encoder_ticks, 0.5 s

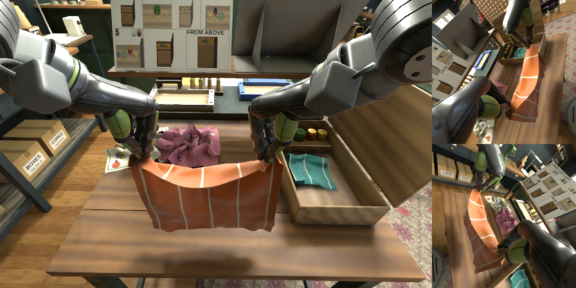R joints 128 49 -90 127 104 -69 42, 351 -70 312, 0 0 -100, 75 66 0, 0, tips 14 40 125, 21 51 126, 4 49 126, -13 47 122, -28 49 110. L joints 139 55 -102 126 110 -65 30, 355 133 313, 1 0 -100, -73 69 -1, 0, tips 14 -42 125, 21 -47 125, 4 -49 126, -13 -47 122, -28 -49 109. Torso joints 356. Base. Head 0 40. Camera 108 14 538, 76 -1 -65, 0 -100 1
3505,2606,1028,3489,3226,1266,2525,0,14,40,125,21,51,126,4,49,126,-13,47,122,-28,49,110,3627,2676,885,3486,3298,1313,2390,0,14,-42,125,21,-47,125,4,-49,126,-13,-47,122,-28,-49,109,356,0,0,2048,2048,2504

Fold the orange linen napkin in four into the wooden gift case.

3505,2606,1028,3489,3226,1266,2525,0,18,73,109,19,31,117,5,39,120,-13,47,122,-28,49,110,3627,2676,885,3486,3298,1313,2390,0,19,-73,109,19,-32,117,5,-38,120,-13,-48,122,-27,-49,109,356,0,0,2048,2048,2504
